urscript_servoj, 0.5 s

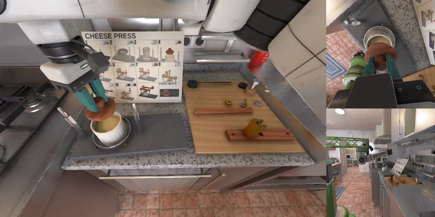R joints 11 104 -84 102 105 -93 35, 782 295 187, -1 -1 -100, 83 -55 0, 28. Torso joints 359. Base. Head -14 48. Camera 519 176 411, 65 -16 -74, -24 -97 0
servoj([0.2003, 1.8175, -1.4700, 1.7741, 1.8389, -1.6218, 0.6084])
rq_move(178)
set_torso([0.359])
set_base([0.000, 0.000, 0.0000])
set_head([-0.2452, 0.8364])

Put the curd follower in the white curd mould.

servoj([0.1914, 1.7668, -1.5252, 1.7996, 1.7760, -1.5706, 0.6276])
rq_move(208)
set_base([0.000, 0.000, 0.0007])
